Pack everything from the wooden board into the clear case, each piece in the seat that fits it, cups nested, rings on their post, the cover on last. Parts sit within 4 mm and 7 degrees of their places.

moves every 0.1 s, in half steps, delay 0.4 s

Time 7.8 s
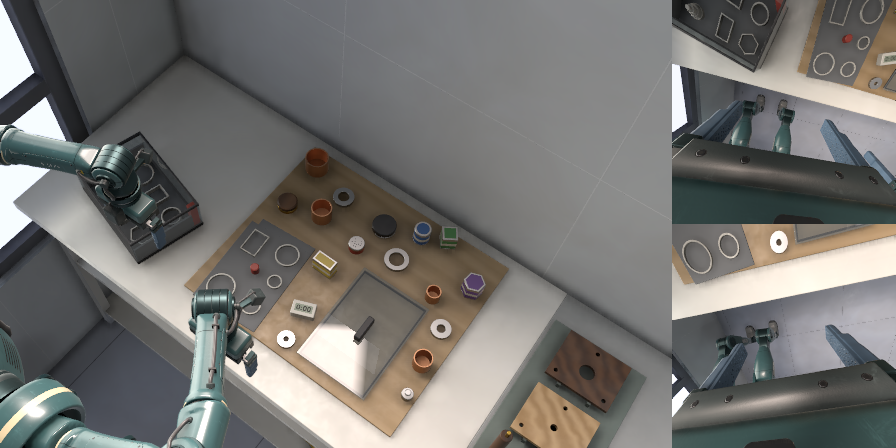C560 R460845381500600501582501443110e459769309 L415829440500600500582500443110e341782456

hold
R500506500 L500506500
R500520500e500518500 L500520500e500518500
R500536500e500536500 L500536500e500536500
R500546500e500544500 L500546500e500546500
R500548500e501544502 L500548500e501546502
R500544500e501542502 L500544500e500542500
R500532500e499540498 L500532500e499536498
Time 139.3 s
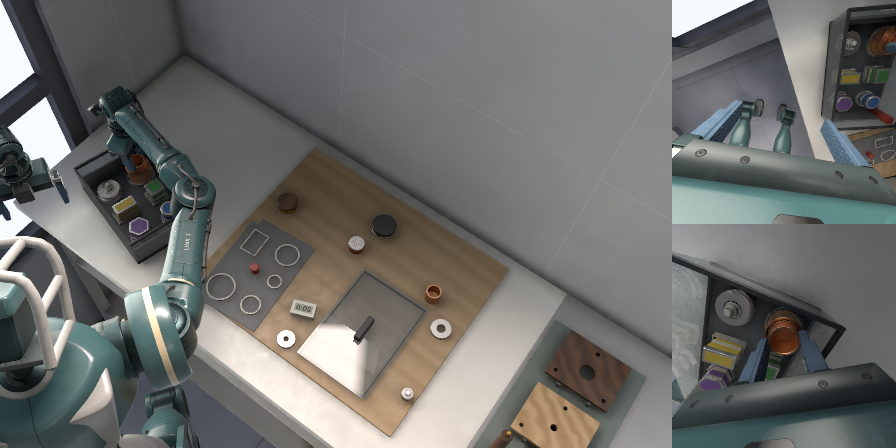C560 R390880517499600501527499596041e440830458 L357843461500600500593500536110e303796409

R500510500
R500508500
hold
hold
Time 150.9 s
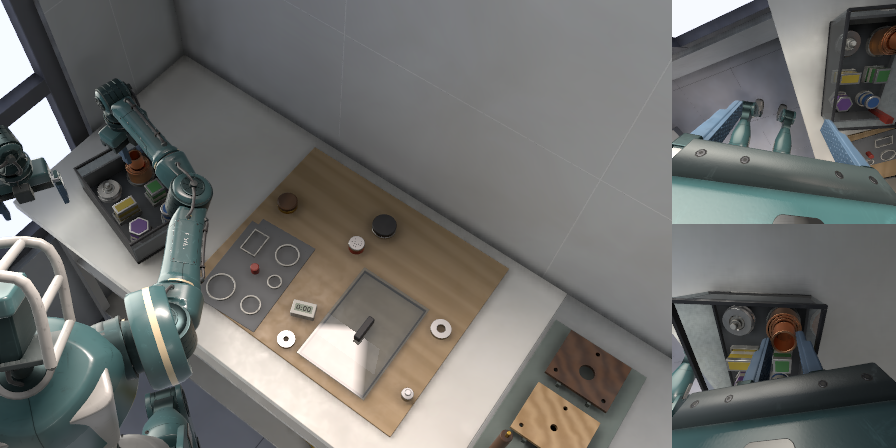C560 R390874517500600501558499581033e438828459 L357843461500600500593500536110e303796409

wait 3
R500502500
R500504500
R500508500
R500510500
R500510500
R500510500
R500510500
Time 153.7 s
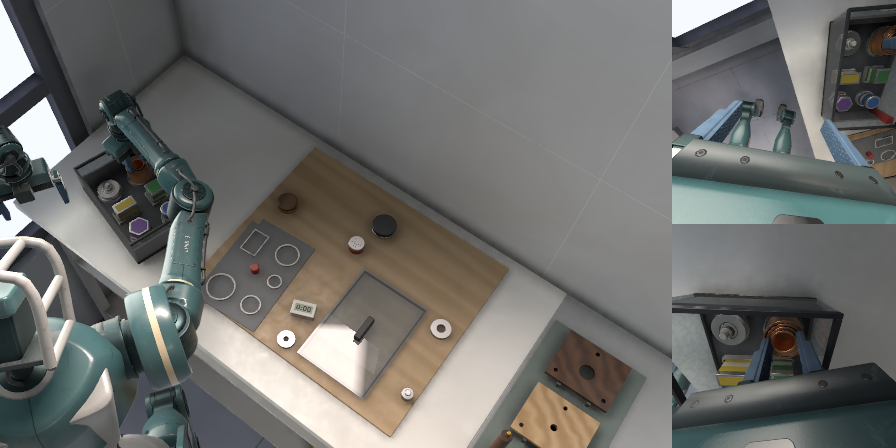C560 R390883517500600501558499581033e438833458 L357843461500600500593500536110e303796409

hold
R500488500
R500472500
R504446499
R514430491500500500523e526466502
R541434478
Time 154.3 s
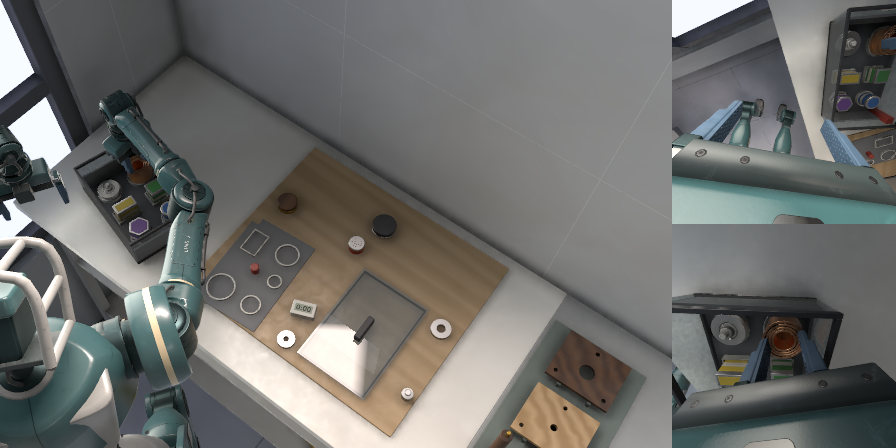C560 R390883517500600501558499581039e438833458 L357843461500600500593500536110e303796409

R569450462501500502500
R585474452
R592490448501500502500
R592500446
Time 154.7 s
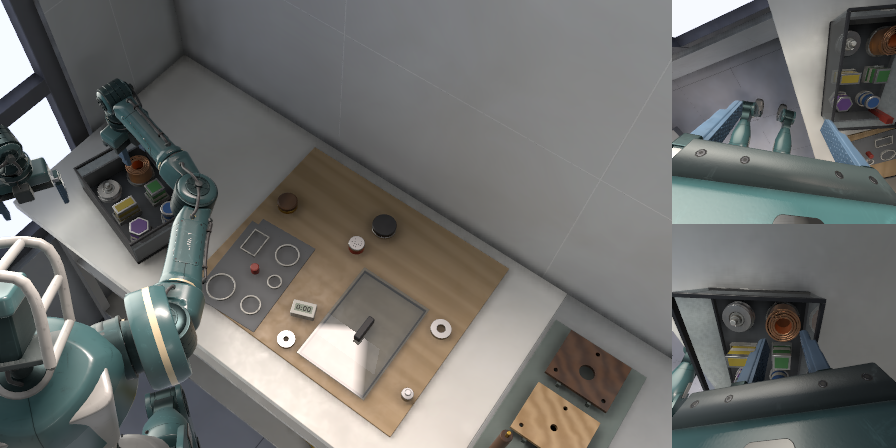C560 R393871516500600501558499582048e440828459 L357843461500600500593500536110e303796409

R592504446501500502500
R592506448
R592504448
R592504448499500503500
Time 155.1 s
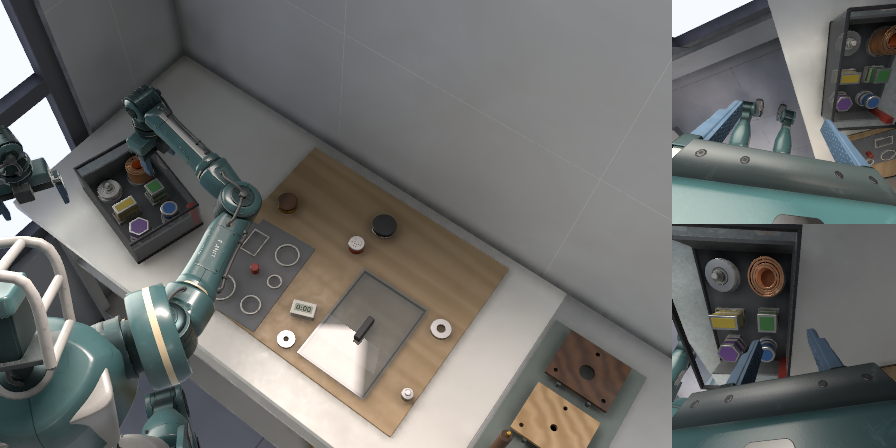C560 R412866506499600503558498581062e463829454 L357843461500600500593500536110e303796409

R592504446
R592502448501500502500
R590502448
R594504447501500502500
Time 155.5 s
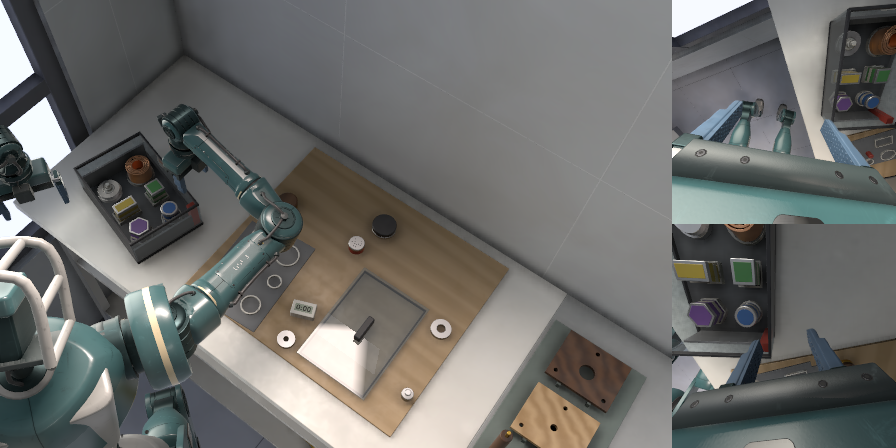C560 R432867494498600503558498582062e484829443 L357843461500600500593500536110e302796409

R594504447
R592502446501500502500
R592502446e534456408
R592502448e525460411
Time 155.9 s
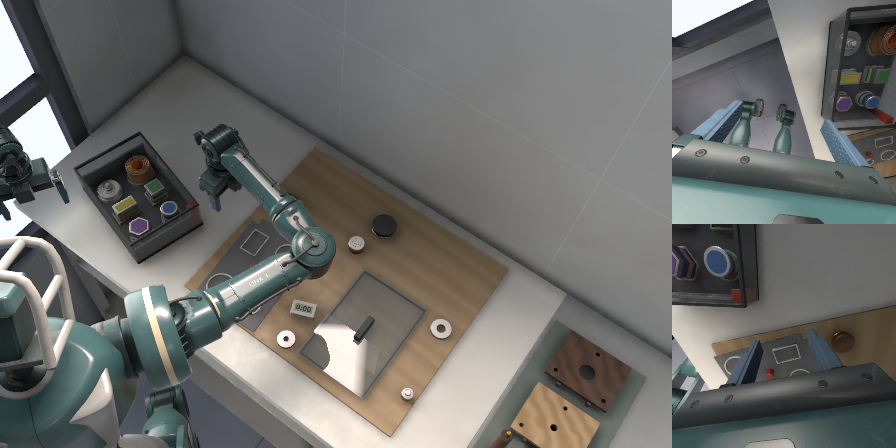C560 R452868483496600504558499582062e501825426 L357843461500600500593500536110e302796409

R592504448501500502500e518462409
R592504448
R592502448501500502500
R590502448
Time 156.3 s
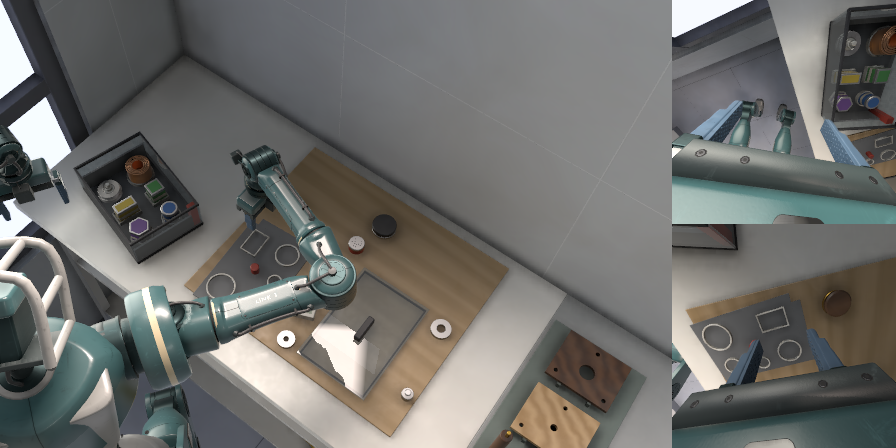C560 R472869471495600504558499582062e511814405 L357843461500600500593500536110e303796409

R593502445503500501500
R592502448
R592504448
R590504448501500502500
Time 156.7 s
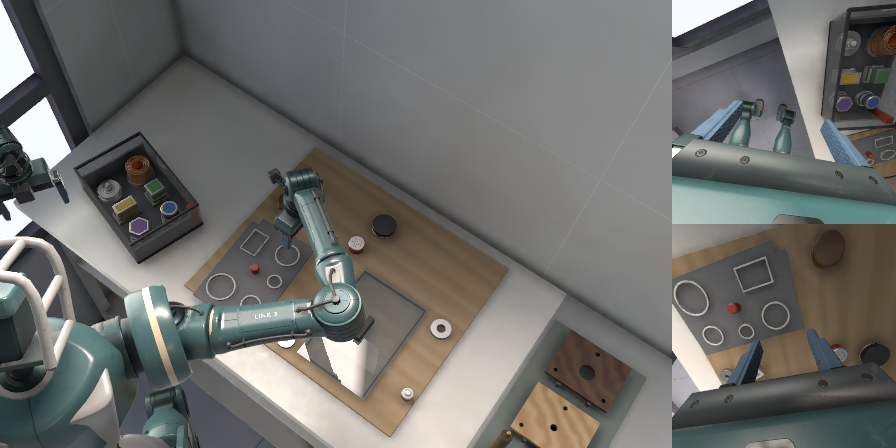C560 R492870460493600504557500582062e513807386 L357843461500600500593500536110e303796409

R594502447
R592502448
R592504448500500500500
R592504448501500502500
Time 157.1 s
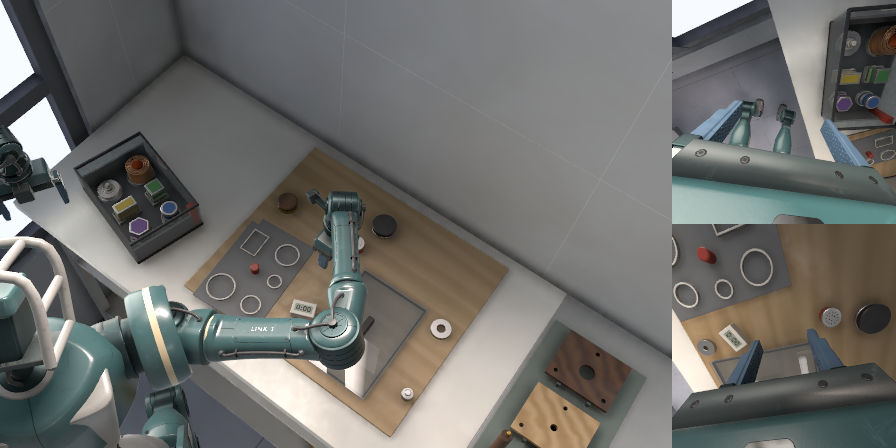C560 R512871449492600505557500582062e512803373 L357843461500600500593500536110e303796409

R590502447
R590502447501500502500
R594504447
R593506450502500499500
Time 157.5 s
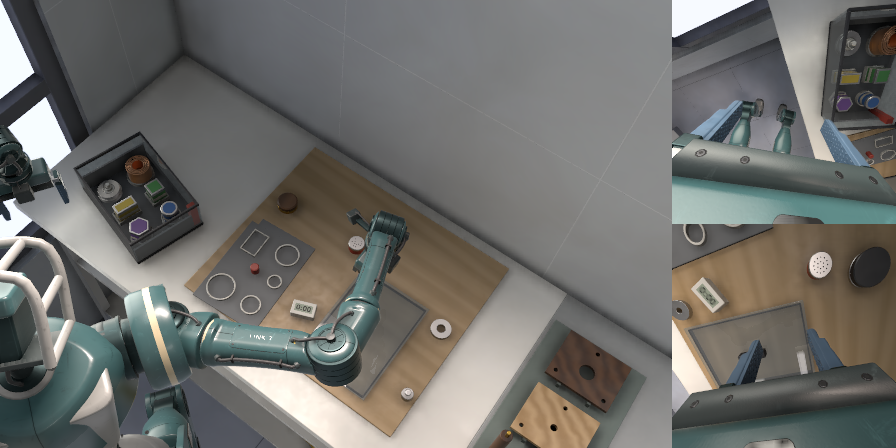C560 R533872438490599506557501582062e511803365 L357843461500600500593500536110e303796409

R590508448502500499500
R583520451
R573534459500500500500
R547542476
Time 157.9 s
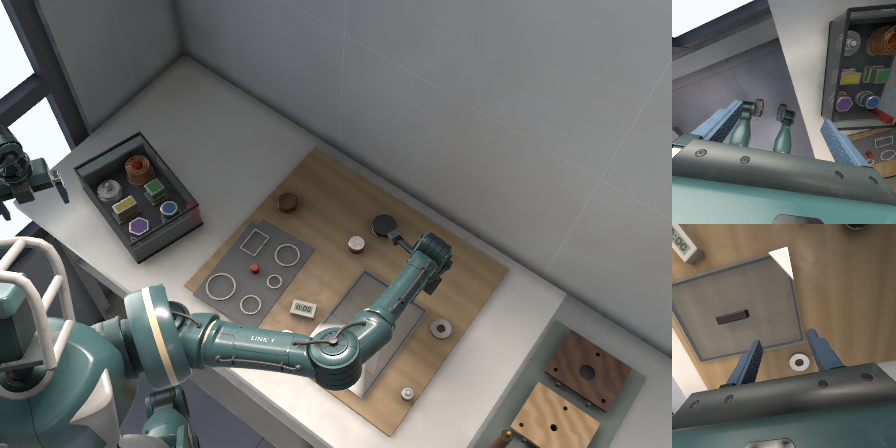C560 R553872427488599507557501582062e512806365 L357843461500600500593500536110e303796409

R518538492
R504522499
hold
R499500503500500500500
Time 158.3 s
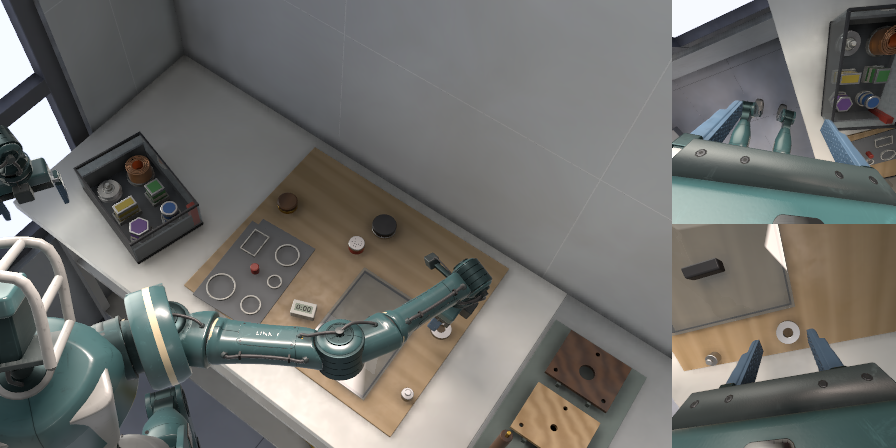C560 R570878418487599508558501582062e514812371 L357843461500600500593500536110e302796409

hold
hold
hold
hold
